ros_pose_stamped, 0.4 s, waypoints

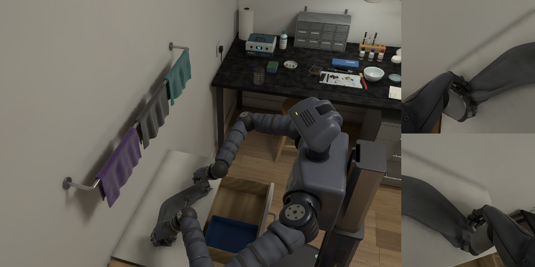R 507 -61 155, 1 0 -100, 87 -49 1, 41, tips 15 19 124, 21 74 125, 4 75 125, -12 75 122, -27 78 110. L 561 234 155, 0 0 -100, -99 -17 0, 40, tips 15 -19 125, 21 -74 125, 4 -75 125, -13 -75 122, -27 -77 109. Base. Camera 104 915 1458, 27 -68 -68, -95 -32 -6
right_pose: {position: {x: 0.5066, y: -0.0606, z: 0.1548}, orientation: {x: 0.865, y: 0.503, z: 0.002, w: 0.002}}
right_gripper: {position: 0.0407}
right_thumb: {thumb_x: 0.0146, thumb_y: 0.0191, thumb_z: 0.1244}
right_index: {index_x: 0.0212, index_y: 0.0745, index_z: 0.1252}
right_middle: {middle_x: 0.0042, middle_y: 0.0750, middle_z: 0.1254}
right_ring: {ring_x: -0.0122, ring_y: 0.0753, ring_z: 0.1215}
right_little: {little_x: -0.0270, little_y: 0.0777, little_z: 0.1097}
left_pose: {position: {x: 0.5608, y: 0.2340, z: 0.1547}, orientation: {x: -0.764, y: 0.645, z: 0.001, w: 0.002}}
left_gripper: {position: 0.0404}
left_thumb: {thumb_x: 0.0147, thumb_y: -0.0192, thumb_z: 0.1245}
left_index: {index_x: 0.0210, index_y: -0.0743, index_z: 0.1254}
left_middle: {middle_x: 0.0038, middle_y: -0.0748, middle_z: 0.1252}
left_ring: {ring_x: -0.0125, ring_y: -0.0750, ring_z: 0.1216}
left_little: {little_x: -0.0273, little_y: -0.0771, little_z: 0.1092}
base: {forward: 0.0000, left: 0.0000, turn_left: 0.000}

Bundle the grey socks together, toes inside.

right_pose: {position: {x: 0.5058, y: -0.0608, z: 0.1657}, orientation: {x: 0.865, y: 0.503, z: 0.002, w: 0.002}}
right_gripper: {position: 0.0441}
right_thumb: {thumb_x: 0.0146, thumb_y: 0.0170, thumb_z: 0.1244}
right_index: {index_x: 0.0212, index_y: 0.0765, index_z: 0.1252}
right_middle: {middle_x: 0.0042, middle_y: 0.0769, middle_z: 0.1254}
right_ring: {ring_x: -0.0122, ring_y: 0.0770, ring_z: 0.1216}
right_little: {little_x: -0.0270, little_y: 0.0782, little_z: 0.1097}
left_pose: {position: {x: 0.5605, y: 0.2339, z: 0.1655}, orientation: {x: -0.764, y: 0.645, z: 0.001, w: 0.002}}
left_gripper: {position: 0.0439}
left_thumb: {thumb_x: 0.0147, thumb_y: -0.0171, thumb_z: 0.1245}
left_index: {index_x: 0.0210, index_y: -0.0767, index_z: 0.1253}
left_middle: {middle_x: 0.0038, middle_y: -0.0768, middle_z: 0.1252}
left_ring: {ring_x: -0.0125, ring_y: -0.0769, ring_z: 0.1216}
left_little: {little_x: -0.0273, little_y: -0.0789, little_z: 0.1092}
base: {forward: -0.0001, left: 0.0000, turn_left: 0.001}
